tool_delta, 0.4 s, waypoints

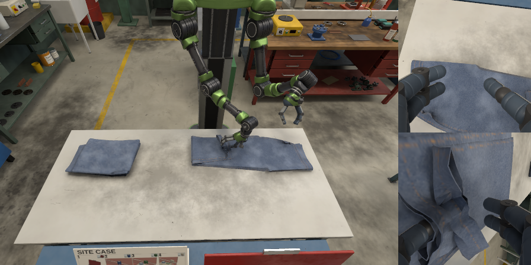R 185 1057 789, -74 67 -2, -67 -74 -2, 46, tips 0 -32 146, 12 31 147, -12 31 147. L 506 791 752, 2 78 -62, -100 0 -3, 46, tips 0 32 145, 12 -30 147, -12 -31 147. Base. Camera 1114, 1 76 65, 100 -1 0

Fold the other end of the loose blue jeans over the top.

R500481460502501501501t500500500m500501500 L500500500500500500501t500500500i500499500m500499500 B500500500
